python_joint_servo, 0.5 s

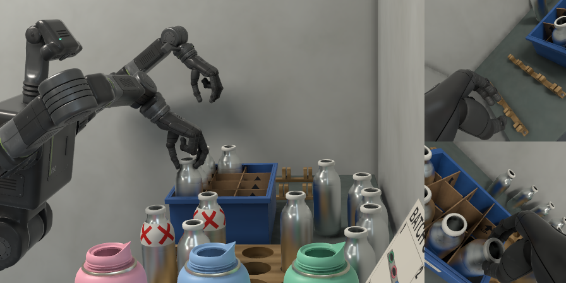R joints 135 36 -104 121 -101 73 -100, 475 -78 970, 3 0 -100, 99 13 3, 30, tips 15 21 124, 24 66 126, 6 66 125, -10 42 56, -22 42 51. L joints 139 83 -92 99 99 -87 4, 450 441 1054, 0 0 -100, -96 26 0, 26, tips 15 -27 124, 21 -68 126, 4 -67 125, -9 -33 67, -20 -33 62. Torso joints 171. Base. Camera 778 -1748 1384, -14 97 -21, 99 13 -5
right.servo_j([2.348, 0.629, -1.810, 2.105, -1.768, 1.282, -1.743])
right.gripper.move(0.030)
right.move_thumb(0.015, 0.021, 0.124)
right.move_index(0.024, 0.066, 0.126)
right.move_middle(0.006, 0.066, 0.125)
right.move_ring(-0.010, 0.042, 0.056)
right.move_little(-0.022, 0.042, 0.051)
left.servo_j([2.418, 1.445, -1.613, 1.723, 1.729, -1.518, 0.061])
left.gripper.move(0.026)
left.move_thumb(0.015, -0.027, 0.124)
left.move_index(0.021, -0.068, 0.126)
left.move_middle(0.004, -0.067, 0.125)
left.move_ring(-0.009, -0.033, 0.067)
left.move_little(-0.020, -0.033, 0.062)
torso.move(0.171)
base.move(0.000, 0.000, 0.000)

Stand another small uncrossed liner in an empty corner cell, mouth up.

right.servo_j([2.318, 0.629, -1.835, 2.131, -1.821, 1.266, -1.705])
right.gripper.move(0.015)
right.move_thumb(0.016, 0.036, 0.121)
right.move_index(0.023, 0.058, 0.124)
right.move_middle(0.006, 0.059, 0.122)
right.move_ring(-0.011, 0.042, 0.057)
right.move_little(-0.021, 0.041, 0.052)
left.servo_j([2.417, 1.446, -1.614, 1.724, 1.729, -1.518, 0.061])
left.gripper.move(0.025)
left.move_thumb(0.016, -0.028, 0.124)
left.move_middle(0.004, -0.066, 0.124)
left.move_ring(-0.010, -0.033, 0.068)
left.move_little(-0.020, -0.034, 0.063)
